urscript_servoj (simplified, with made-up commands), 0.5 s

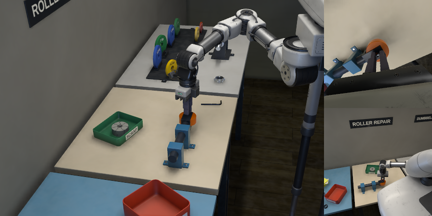R joints 72 101 -92 123 -82 82 83, 638 -73 104, 1 -2 -100, -53 -85 1, 11. Torso joints 672. Base. Camera 674 1361 984, 4 -86 -52, -100 -2 -5
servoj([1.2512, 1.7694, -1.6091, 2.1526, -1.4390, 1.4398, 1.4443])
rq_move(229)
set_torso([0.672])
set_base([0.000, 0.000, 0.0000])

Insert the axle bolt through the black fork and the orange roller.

servoj([1.2552, 1.8214, -1.6386, 2.1518, -1.4010, 1.3733, 2.5331])
rq_move(255)
set_torso([0.671])
set_base([0.000, 0.000, 0.0001])
